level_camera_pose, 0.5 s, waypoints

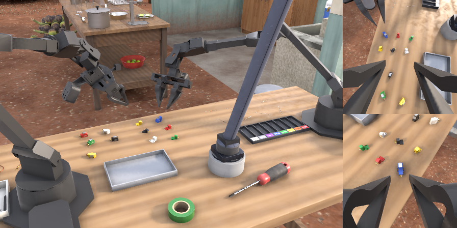R -26 516 1015, -26 82 -50, -88 1 48, 33. L -147 410 841, 46 85 27, 49 1 -87, 50. Camera 1365, 0 48 88, 100 0 0
R494629504474582450412501548033 L463603460546585527549501413050

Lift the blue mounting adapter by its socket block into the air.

R491636501473583451412499547030 L463603460546585526549501413050
